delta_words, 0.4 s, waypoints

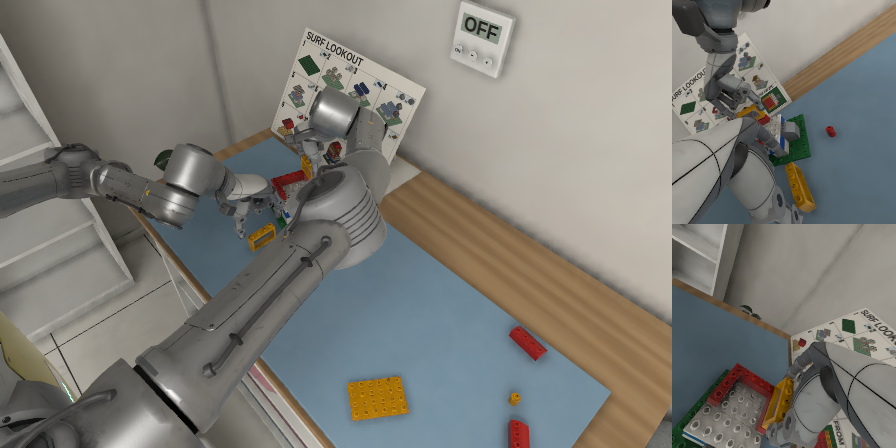R -62 670 818, 0 100 0, -38 0 92, 38, tips 12 13 134, 17 86 135, 7 49 67, -11 47 60. L -161 708 671, 0 100 -1, -70 0 -72, 51, tips 11 -4 134, 16 -98 136, 7 -47 80, -11 -43 71. Base. Camera 1585, 0 73 69, 100 0 0

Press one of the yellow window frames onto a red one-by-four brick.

R right 1 near 1 close 15t502532494i503469493m500499501r499499500 L right 0 tipaway 0 close 1t500500500i500501500m500500500r500500500 B500500500
